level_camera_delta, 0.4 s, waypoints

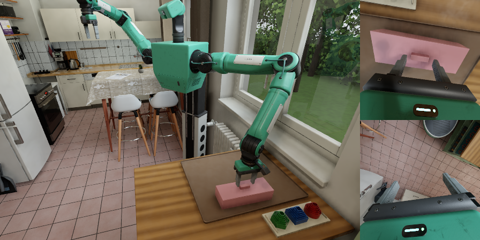R -555 48 1290, 0 100 0, 75 0 -66, 110. L 288 655 639, 0 100 1, -98 0 -20, 64. Base. Camera 757, -1 45 89, 100 2 0

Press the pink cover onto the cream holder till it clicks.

R500500500 L500524500 B500500500
